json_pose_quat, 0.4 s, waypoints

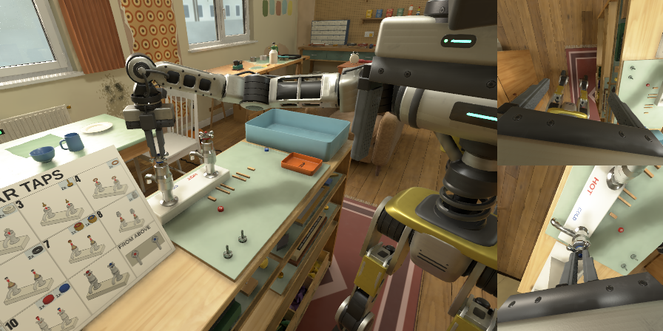R 461 -571 215, 3 -1 -100, -86 51 -3, 11. L 402 1 388, 0 0 -100, 0 -100 0, 110. Base. Camera 649 60 513, -53 -68 -50, -78 63 -4
{"right": {"position": [0.461, -0.571, 0.215], "rotation": [0.010, -0.496, 0.868, -0.010], "gripper": 0.011}, "left": {"position": [0.402, 0.001, 0.388], "rotation": [0.002, 1.000, 0.001, 0.001], "gripper": 0.110}, "base": [0.000, 0.000, 0.000]}

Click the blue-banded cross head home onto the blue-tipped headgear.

{"right": {"position": [0.461, -0.572, 0.215], "rotation": [0.001, -0.497, 0.868, 0.000]}, "left": {"position": [0.404, -0.001, 0.388], "rotation": [0.000, 1.000, 0.001, 0.001]}}
